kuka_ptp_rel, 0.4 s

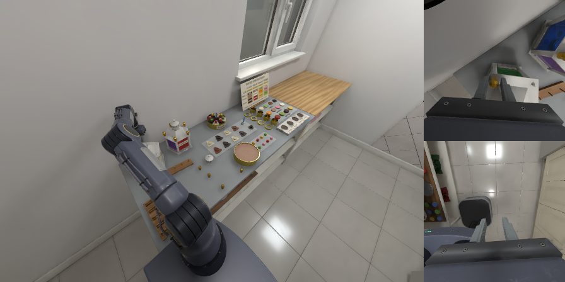R joints -27 -10 -30 118 -27 72 6, 301 -308 314, 0 0 -100, 0 -100 0, 35. L joints 97 50 36 40 -33 75 -24, 111 818 154, 0 4 -100, 77 -64 -2, 27. Torso joints 561. Base. Head 47 46. Camera 25 61 796, 47 51 -72, 74 -68 0

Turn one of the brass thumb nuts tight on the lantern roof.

R: PTP_REL {A1 0.01, A2 0.01, A3 -0.02, A4 0.03, A5 -0.01, A6 -0.05, A7 -0.01}
L: PTP_REL {A1 -2.29, A2 -1.34, A3 -7.99, A4 0.45, A5 7.05, A6 -1.65, A7 46.75}
